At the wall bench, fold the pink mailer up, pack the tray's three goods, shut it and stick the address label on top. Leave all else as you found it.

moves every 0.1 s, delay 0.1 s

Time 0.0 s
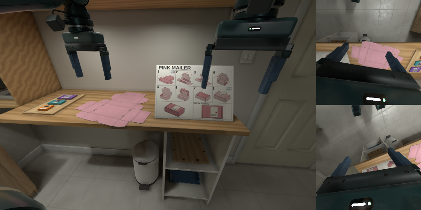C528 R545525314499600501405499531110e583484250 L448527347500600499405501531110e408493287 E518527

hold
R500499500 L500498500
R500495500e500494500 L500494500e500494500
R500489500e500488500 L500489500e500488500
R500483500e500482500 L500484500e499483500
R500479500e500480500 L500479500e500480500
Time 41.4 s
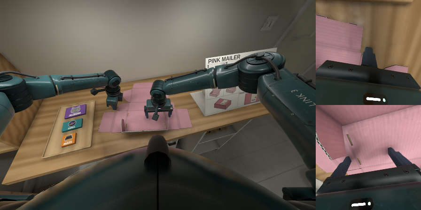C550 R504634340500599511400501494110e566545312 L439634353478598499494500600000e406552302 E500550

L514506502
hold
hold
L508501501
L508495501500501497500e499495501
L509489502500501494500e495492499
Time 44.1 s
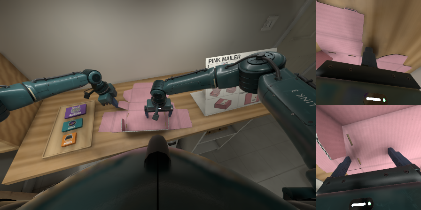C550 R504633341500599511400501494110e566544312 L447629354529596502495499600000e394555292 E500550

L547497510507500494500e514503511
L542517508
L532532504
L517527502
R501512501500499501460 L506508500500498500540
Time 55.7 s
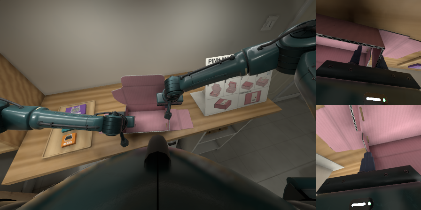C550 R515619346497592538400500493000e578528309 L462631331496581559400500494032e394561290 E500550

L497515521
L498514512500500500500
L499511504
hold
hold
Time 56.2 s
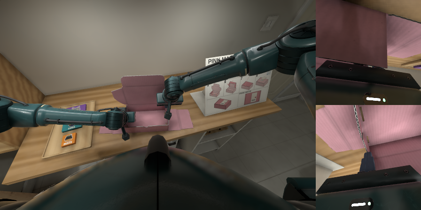C550 R514619346497592539400500493000e577528310 L461633339496579561400500494020e395561292 E500550

R500505505
R500503508 L499510501501500500480
R500503508 L498510501
hold
L498513499
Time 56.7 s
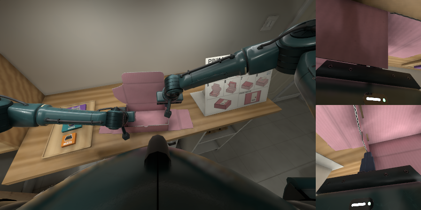C550 R514618348497592538400500492000e577528310 L461633340497579561400501493006e395561291 E500550

L498514499500501501500
L500515499
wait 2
R499501502
R501495501
R516489496498499501500
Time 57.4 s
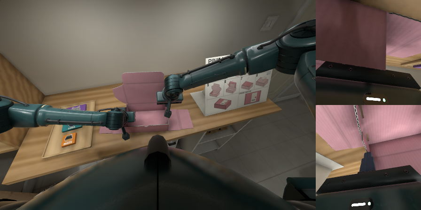C550 R514618348497592538400500493000e577528310 L460633340496579562400500493002e395561291 E500550

R534486489497499503500
R545493483496498506500e554491477
R546501480495497508500e558502471
R547506480494496508500e562513464 L500515499500502496500
R547507480493496508500e558520459 L500515499500502493500
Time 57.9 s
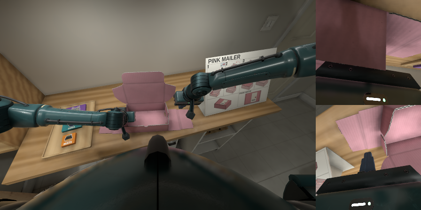C550 R533614339487594532401490489000e598525301 L460632340496578562400500493002e395561291 E500550

R547508480494496508500e554520453 L500515499500502490500
R543514482494497507500 L500515499500502491500
R527530489496498504500e522522476 L501515499500502494500
R510542497e504527496 Le500507497
R502533500
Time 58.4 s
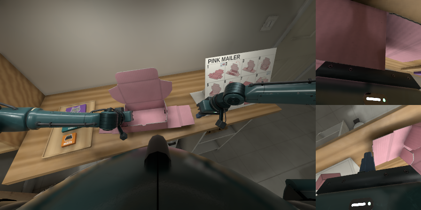C550 R553623330475594523404478485000e621535281 L460632340505578563401513493002e391561287 E500550

R500513502 L501515499
R500502502
hold
R498501501
R493501501
R487499501
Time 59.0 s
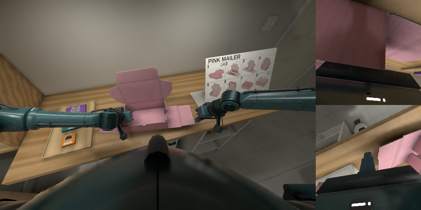C550 R553629330475594523403478485000e621540282 L460632340506578563401513493002e391561287 E500550

R486494501
R489489500
R489486500500500502500 L501515499499501501500
R487485500500499503500 L501515499499501503500
R484486500499499504500 L501515499499501503500
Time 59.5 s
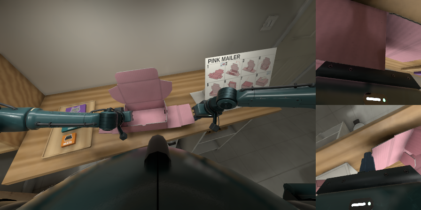C550 R548625330476594523403478486000e619539284 L460632340505578562401512493002e391561287 E500550

R484488500499500504514 L501515499499502503500
R484490503500500505500 L501515499499502503500
R485491506500499505528 L500515499499501503500
R484494508499499505500e495497506 L500515499499501503500
R484496509499500505524e493497508 L500515499499501504500e507504505
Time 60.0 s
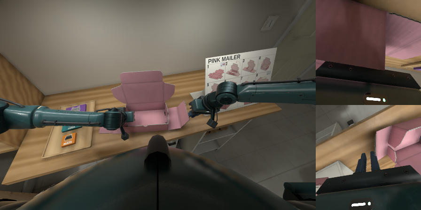C550 R541618330468592523405471485018e618538284 L460633340499578562400504493002e393561290 E500550

R483496510499499507500
R481495512500498508520
R479497512500498509500
R478499512499498510520
R479504512499498510500
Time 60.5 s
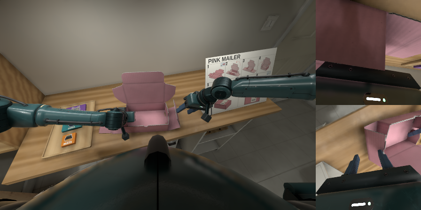C550 R532615335457588521410460483056e615538288 L460633340496578562400501493002e395561291 E500550

R481508511499498509500
R484510503
R487509497500499502495
R485509495
R482509498500500500492e489501510
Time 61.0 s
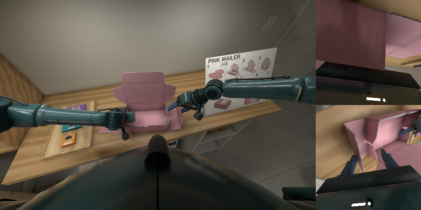C550 R524618337446582519416449481068e612543292 L460633340496578562400500493002e395561291 E500550

R482507500502501499500e486498512
R482503501505501497495e487497511
R483499502507501496500
R480498502507501497494
R481499503507501498500
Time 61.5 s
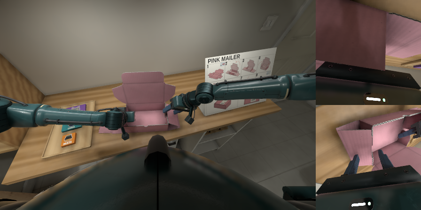C550 R516619337451583525413455479056e605542297 L460632340496578562400500493002e394560291 E500550

R484499503507502497491
R488500503508503495500
R490504503508504493492
R495508504508505490500
R499511506507507488500
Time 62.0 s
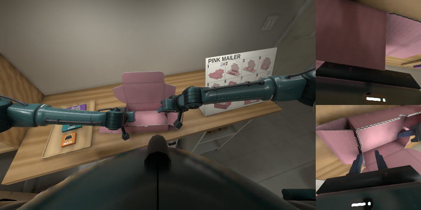C550 R509619338459583539409466477034e599546301 L460632340496578562400500493002e395560291 E500550

R503514509508508486500e475505512
R506519512508509486504
R506520513508509487500
R506519512507509489500
R504517511505506492500
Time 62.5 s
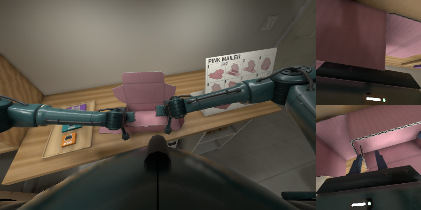C550 R510626341486582555401491488038e587551306 L460633340496578562400500493002e395561291 E500550

R502514509503504495462
R503508506502502497500
R504503503
R504500502
R503500501
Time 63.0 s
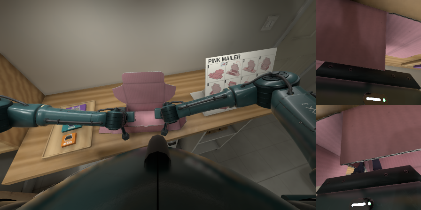C550 R512631345497580561400500494016e581555307 L460633340496578562400500493002e395561291 E500550

R503500501
R500500501
hold
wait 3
R499500500
hold
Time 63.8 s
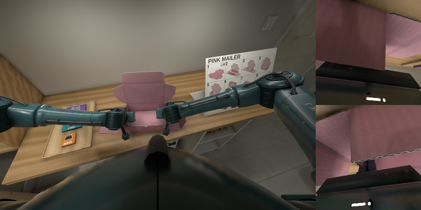C550 R514631345497580561400501494002e583554307 L460633340496578562400501493002e395561291 E500550

hold
R499500501499500501516
R500497500
R501480496496500500500e506481502
R502462492492499500484
R506457489490498503500
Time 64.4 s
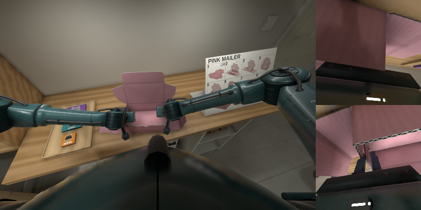C550 R514625343497582558400500494018e583551307 L460632340496578562400500493002e395560291 E500550

R514464486490497506500
R521475485490495510500
R525484486491493513500e550487471
R527489486491492514500
R528492486491492515500
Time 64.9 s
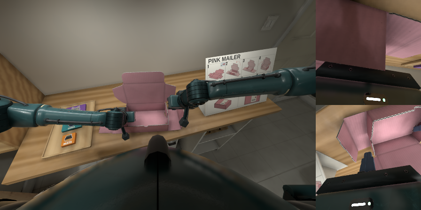C550 R523610335478588542402482486000e602540299 L460633340496578562400500493002e395561291 E500550

R531500489490493515500
R536508493490494515500
R540517496489494514500
R539520498490495513500
R525515500494497509500
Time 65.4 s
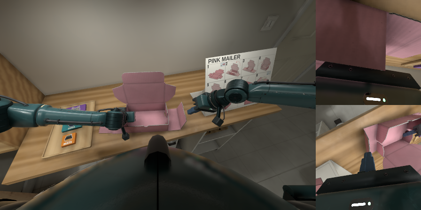C550 R542612329451584523413454481000e624540277 L460633340496578562400500493002e395561291 E500550

hold
hold
hold
hold
hold
hold
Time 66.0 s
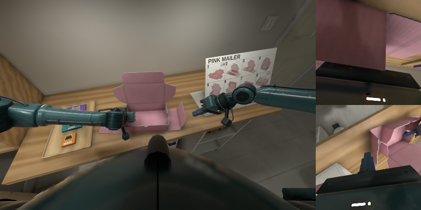C550 R546615329446582519416449481000e627542272 L460633340496578562400500493002e395561291 E500550

R500502502
hold
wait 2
R479492501500501496500
R460487501500503492500
R451497502500504490500e468490545
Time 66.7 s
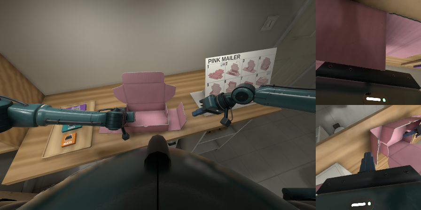C550 R543614329448583519415451482000e625542274 L460633340496578562400500493002e395561291 E500550

R456516502500504490500
R461529502500503491500
R465534502500502493500
R466524501500501496500
R468511500
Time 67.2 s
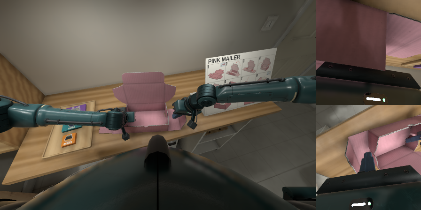C550 R521622330463590522407466486000e607544296 L460633340496578562400500493002e395561291 E500550

R479503500e483502511
R495500501
R516490502
R531480502500500501500
R537471502500499504500
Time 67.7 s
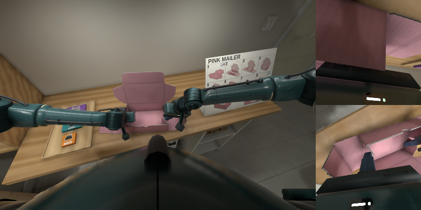C550 R515623329465591523407467486000e601545300 L461633340496578562400500493002e395561291 E500550

R535471500499498507500
R536480500499497509500
R539494500499497510500
R542508499499498509500
R539515499499498508500
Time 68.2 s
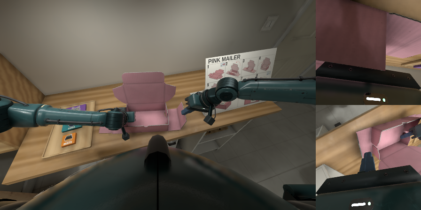C550 R534611329453586521412455483000e621540281 L460633340496578562400500493002e395561291 E500550

R525512500e512504480
Re504498494
R500502502
R499502502500500500500
hold
